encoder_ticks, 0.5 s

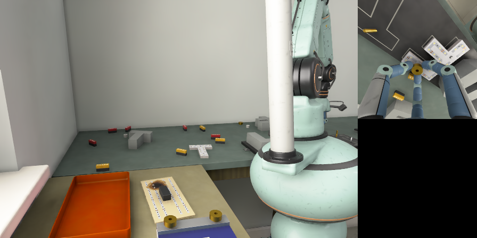R joints 83 31 125 19 24 -168, 23 -399 51, 0 0 -100, 38 93 0, 23, tips 0 -20 147, 17 10 147, -17 10 147. Torso joints 280. Base. Camera -327 775 381, 70 -67 -25, -70 -72 0
2995,2398,3470,2263,2324,135,23,0,-20,147,17,10,147,-17,10,147,280,0,0,2048

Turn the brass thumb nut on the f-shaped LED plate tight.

2994,2397,3470,2258,2324,628,5,0,-9,142,4,2,140,-3,2,140,280,0,0,2048
